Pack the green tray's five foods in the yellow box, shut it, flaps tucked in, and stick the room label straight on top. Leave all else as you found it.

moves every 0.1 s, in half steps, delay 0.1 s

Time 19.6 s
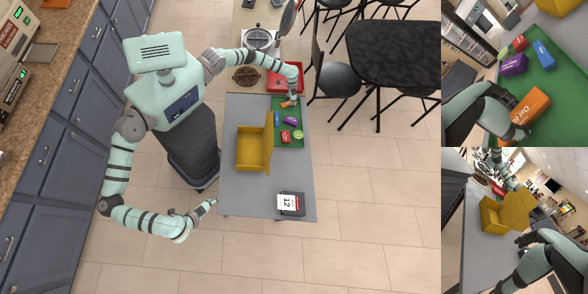C568 R478731273513598511577482562080t513490603i518589604m503590605e387699274 L605785441500600500467500595033t513486605i518440606m504441606e532719479

Lt500495499i500503499m500501499
Lt500490498i500505498m500502498
Lt500487497i500507498m500504498
Lt501489498m500504499
Lt501489498i500507499m500505499
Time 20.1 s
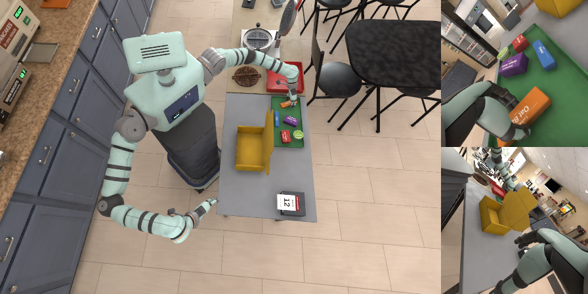C568 R478731273513598511577483562080t513490603i518589604m503590605e387699274 L605785441500600500467500595031t513485604i518441605m504440605e532719479

hold
hold
hold
L497494501
hold
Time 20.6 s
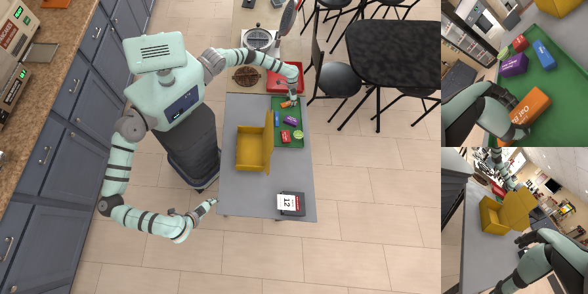C568 R478731273513598511577483562080t513490603i518589604m503590605e387699274 L605785441500600500467500595031t513484604i518441605m504441605e532719479

hold
hold
L490476498
L476456495498504499500
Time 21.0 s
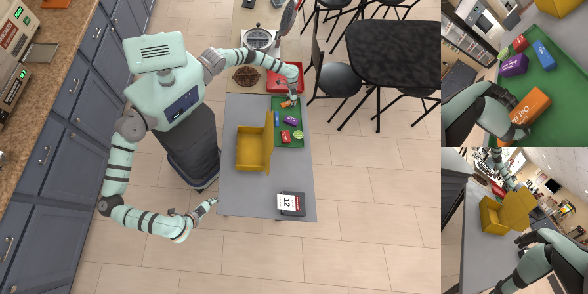C568 R478731273513598511577483562080t513490603i518589604m503590605e387699274 L604783441500600500467500594031t513484604i518441605m504441605e532718480

L440454487494510499500
L408458479488514501500
L389462473487516500500
L382464469487518500500
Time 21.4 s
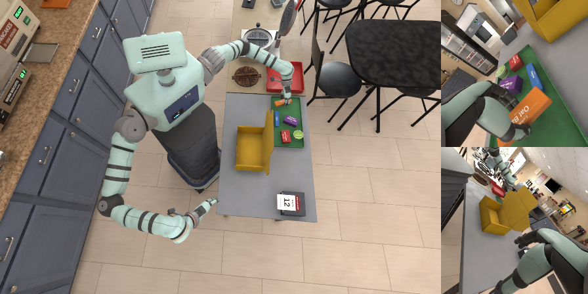C568 R478731274513598511576482562080t513490603i518589604m503590605e387699274 L590776438500600495475505597031t513484604i518441605m504441605e524714489

L381468467488518501500
L382470461488516501500
L387468454488516501500
L391468445488518503500
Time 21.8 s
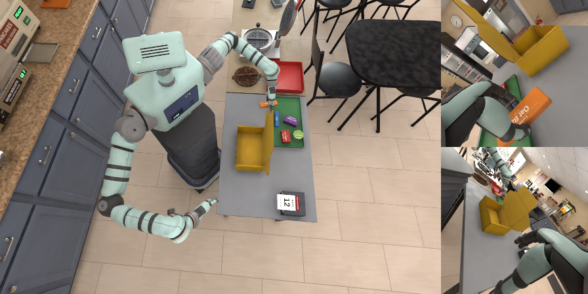C568 R478731273513598511577482562080t513490603i518589604m503590605e387699274 L565769430500599487487513598031t513484604i518441605m504441605e509710499

L402468430489518504500
L413470416492516503500
L428470403494512499500
L441470393495506496500
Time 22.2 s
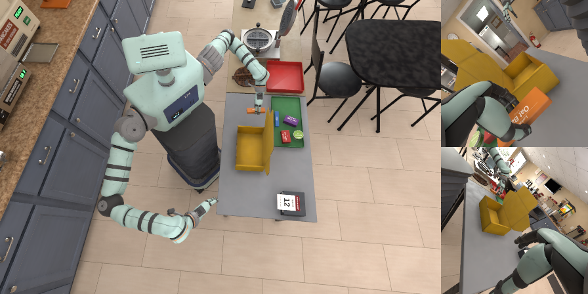C568 R478731273513598511577482562080t513490603i518589604m503590605e387699274 L544763413497598481498519598031t513484604i518441605m504441605e504709501

L455476384498504495500e564540457
L466484378502502492500e572568430
L480498376506502492500e578584404
L489514376509504495500e578586380
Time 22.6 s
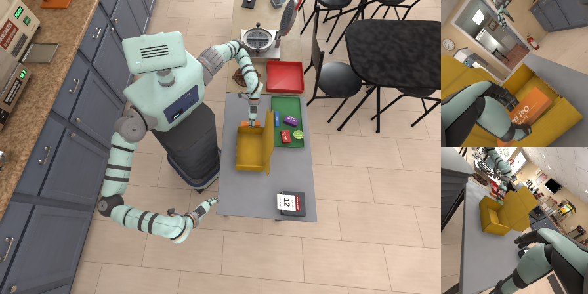C568 R478731273513598511577483562080t513490603i518589604m503590605e387699274 L535760385502599483502517599031t513484604i518441605m504441605e521722486

L498534380514506498500e570576367
L503550389518508499500e555562367
L504560407517508501500e534548384
L504564429514506502500e514536407
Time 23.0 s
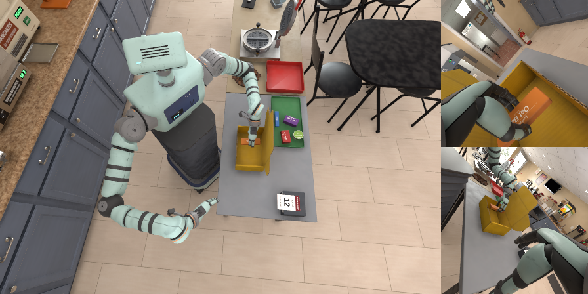C568 R478731273513598511577483562080t513490603i518589604m503590605e387699274 L535769364502600494507506600031t513484604i518441605m504441605e531733465

L504562458508504502500
L500558480
L499546493500502500500
L500530500
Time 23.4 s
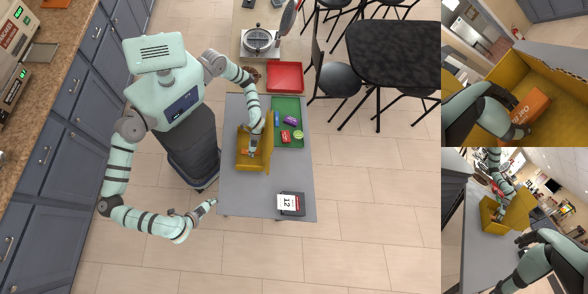C568 R478731273514598511576482562080t513490603i518589604m503590605e387699274 L536783356500600500510500600031t513484604i518441605m504441605e531740451

L499514502
L499504502
hold
hold
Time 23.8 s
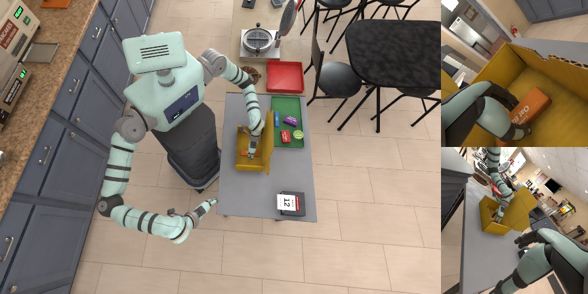C568 R478731273514598511577482562080t513490603i518589604m503590605e387699274 L536786356500600500510500600031t513484604i518441605m504441605e530741451

hold
hold
hold
L501498503i499508498
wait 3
Lt501494499i500504499m500502499
Lt500499500i501500500m500499500
Lt500501500i500499500
Lt500501500i500498500m500498500
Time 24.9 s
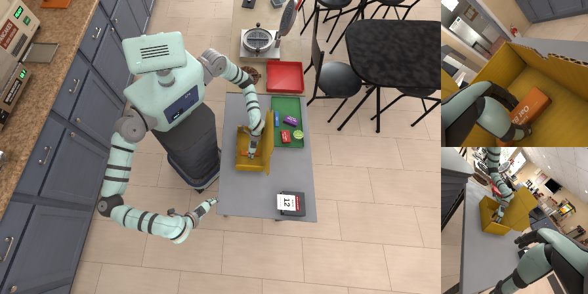C568 R478731273514598511576482562080t513490603i518589604m503590605e387699274 L536786356500600500510500600033t513486604i518440605m503440605e530741451

Lt500502500i500498500m500498500
Lt500503500i500497500m500497500
Lt500508500i500491500m500490500
Lt500512500i500486500m500486500
Lt500516500i500482500m500482500
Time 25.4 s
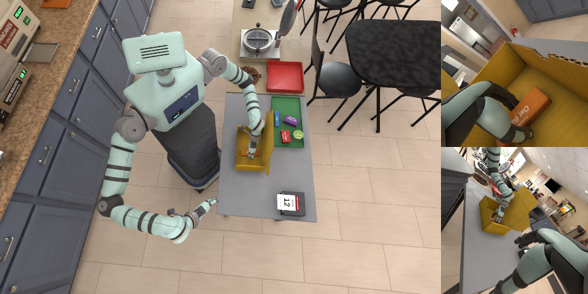C568 R478731273514598511576482562080t513490603i518589604m503590605e387699274 L536786356500600500510500600046t513491604i518433605m503433605e530741451

Lt500510500
Lm500493500
hold
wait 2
L499484502
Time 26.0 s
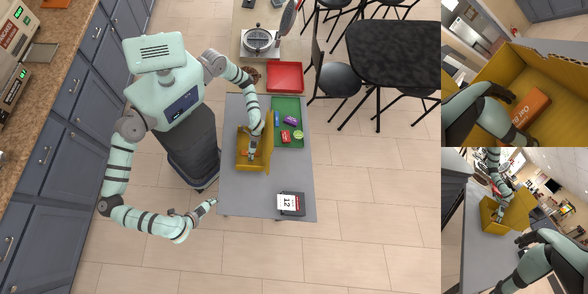C568 R478731273514598511576482562080t513490603i518589604m503590605e387699274 L536786356500600500510500600073t513503605i518418605m503418605e530741451

L499462502
L497440512501500498500
L494422532501502494500e520474529
L492416560499504488500
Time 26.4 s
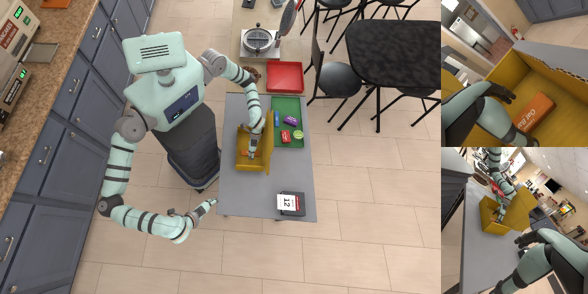C568 R478731273514598511576482562080t513490603i518589604m503590605e387699274 L536779357501600500510500600073t513503605i518418605m503418605e533738452

L491424586497506488500
L497440602496510489500
L507454613497514492500e483414613
L519470617499516497500e471402610
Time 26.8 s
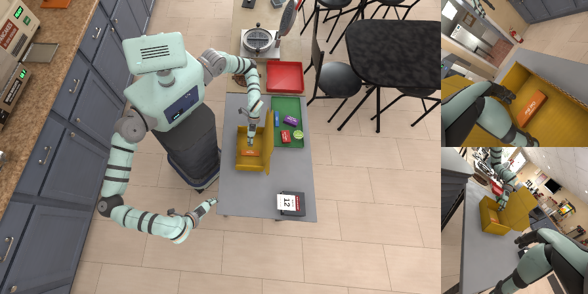C568 R478731273514598511576482562080t513490603i518589604m503590605e387699274 L535763374510599497514501599073t513503605i518418605m503418605e534727470

L529484617498518504500e464396598
L541494616499520506500e457410579
L548502615499522506500e451442559
L552508612498520504500
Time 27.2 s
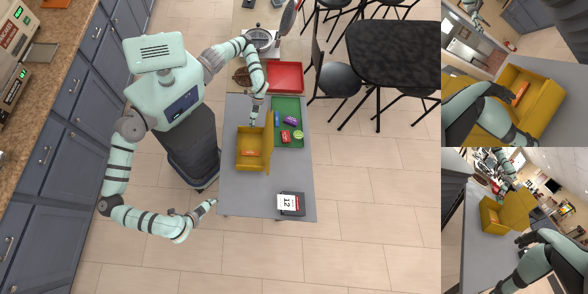C568 R478731273514598511576482562080t513490603i518589604m503590605e387699274 L542759402507600494530503595073t513503605i518418605m503418605e523704494

L558514608497518501500
L571520595498516499500
L591524571498512499500
L606524534502510501500
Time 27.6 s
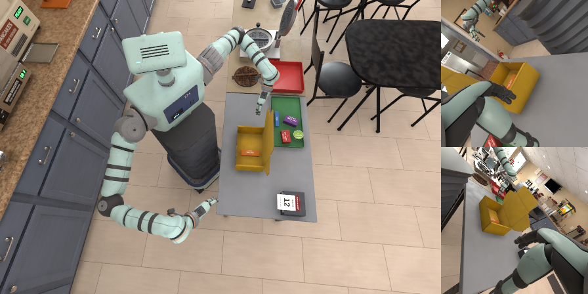C568 R478731273514598511576482562080t513490603i518589604m503590605e387699274 L554762421505599491541506591073t513503605i518418605m503418605e518702498

L614524498505506503500
L615520470508502502500
L611516455508502502500
L602516450508500502500
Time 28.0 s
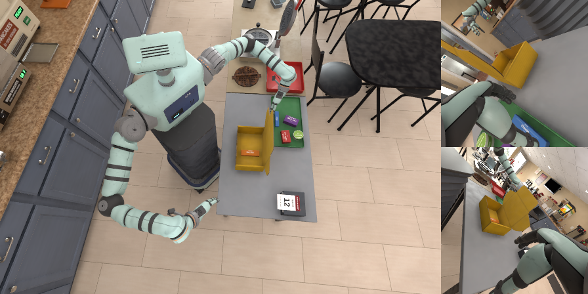C568 R478731273513598511577483562080t513490603i518589604m503590605e387699274 L581768420502600494546505589073t513503605i518418605m503418605e538709480

L594516449509500500500
L579514457507500499500
L557514467505500498500
L533512480
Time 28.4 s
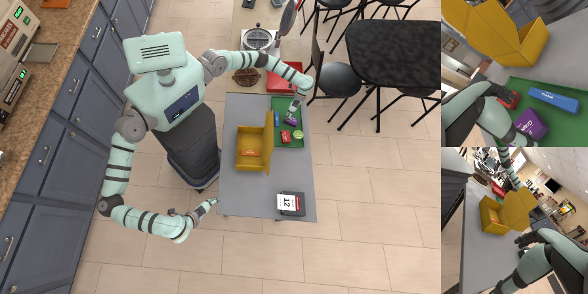C568 R478731273513598511577483562080t513490603i518589604m503590605e387699274 L598772411500600498547502588073t513503605i518418605m503418605e548713462

L512504492503498499500
hold
hold
hold
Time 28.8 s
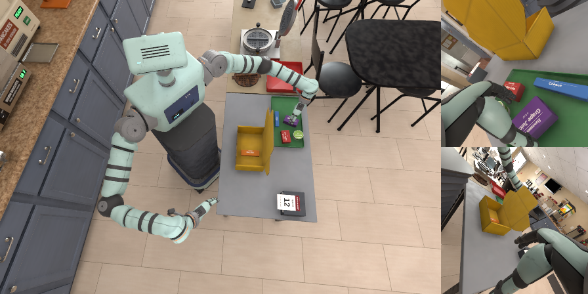C568 R478731273513598511577483562080t513490603i518589604m503590605e387699274 L603773409500600500546500589073t513503605i518418605m503418605e551713455

hold
hold
L498498499
hold
L496496500
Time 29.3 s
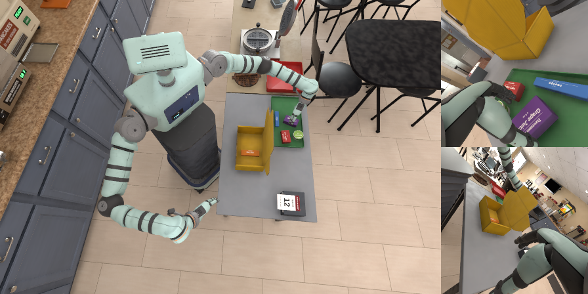C568 R478731273513598511577482562080t513490603i518589604m503590605e387699274 L603774408500600500546500589073t513503605i518418605m503418605e551714455

hold
hold
L500512500t500497500i500502500m500502500
L502528501t500495500i500505500m500505500
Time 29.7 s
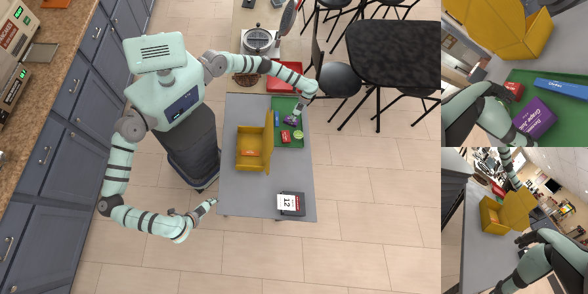C568 R478731273513598511577482562080t513490603i518589604m503590605e387699274 L603774409500600500546500589073t513503605i518418605m503418605e551714455

L500530500498500499500
L498526499t500495500i500504500m500505500
L497518501t500495500i500504500m500505500
L497508501t500495500i500504500m500505500
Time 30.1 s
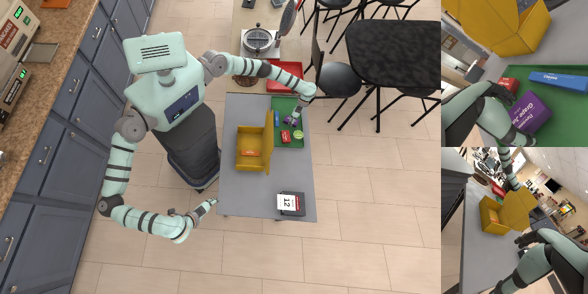C568 R478731273513598511577482562080t513490603i518589604m503590605e387699274 L603781408500600499546501589062t513498605i518423605m503424605e551717452

Lt500496500i500504500m500505500
L499498502t500496500i500504500m500505500
Lt500496500i500504500m500505500
Lt500496500i500505500m500501500
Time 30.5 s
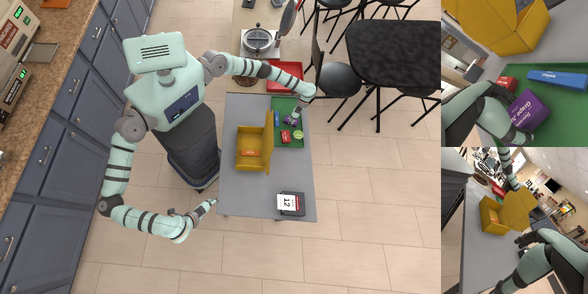C568 R478731273513598511577482562080t513490603i518589604m503590605e387699274 L603782408500600499546500589050t513492605i518429605m503430606e551717450

Lt500496500i500505500
Lt500496500i501500500m500499500
Lt500496500i500499500
Lt500498500i500503500m500502500
Lt500494499i499507499m500504499
Lt500491499i500509499m500505499
Lt500490499
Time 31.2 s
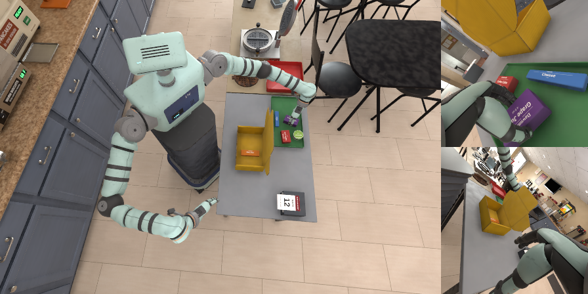C568 R478731273513598511577482562080t513490603i518589604m503590605e387699274 L603782409500600500546500589044t513488604i518432605m503431605e551717451

Lt501489499i500508500m500504500
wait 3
L497496501
hold
hold
L491472505
L480450510
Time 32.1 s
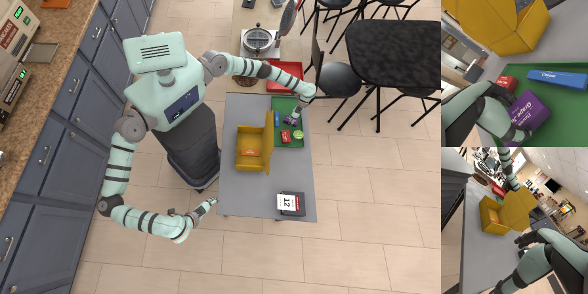C568 R478731273513598511577482562080t513490603i518589604m503590605e387699274 L603781409500600500546500589043t513488605i518433606m503432606e551717451

L452444528497496503500
L419446546495494506500
L400452555495494506500
L391460555495492506500
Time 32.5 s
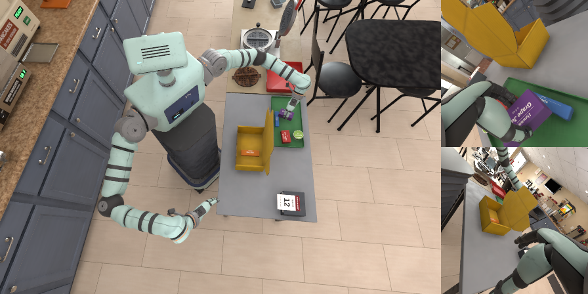C568 R478731274513598511576482562080t513490603i518589604m503590605e387699274 L591770416499600498543503590043t513488605i518433606m503432606e545712469

L385464548495492506500
L381466537495492506500
L379466514496490505500
L381466487498488504500
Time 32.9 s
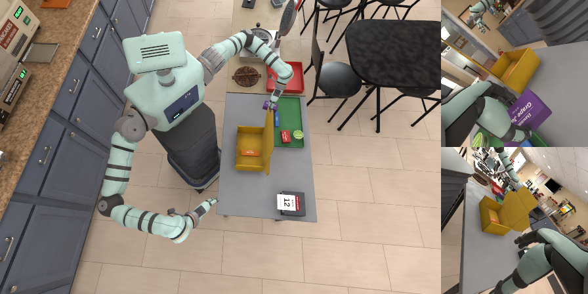C568 R478731274513598511577482562080t513490603i518589604m503590605e387699274 L563762425496600494536507593043t513488605i518433606m503432606e524700495

L394466453500486504500
L410466423501484503500
L429466401500484500500
L443472390501484498500
